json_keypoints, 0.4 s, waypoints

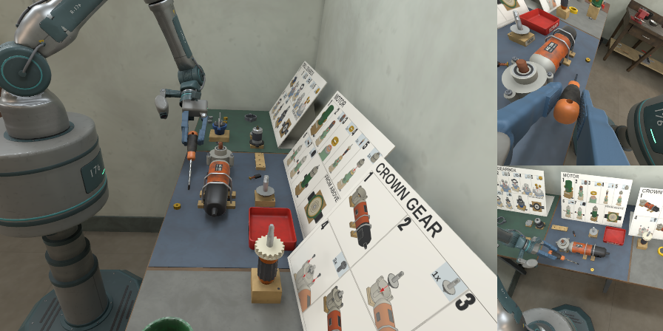R 443 60 102, 1 -77 -64, -99 -8 8, 31. Base. Camera 586 -845 513, 6 87 -48, 100 -4 4
{"arm": {"points": [441.8, 151.6, 179.4, 468.2, 61.8, 100.0, 417.4, 57.8, 104.2]}, "base": [0.0, 0.0, 0.000]}

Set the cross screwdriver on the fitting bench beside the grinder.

{"arm": {"points": [441.7, 174.0, 130.3, 452.9, 79.8, 56.1, 432.4, 78.0, 58.2]}, "base": [0.1, -0.3, 0.000]}
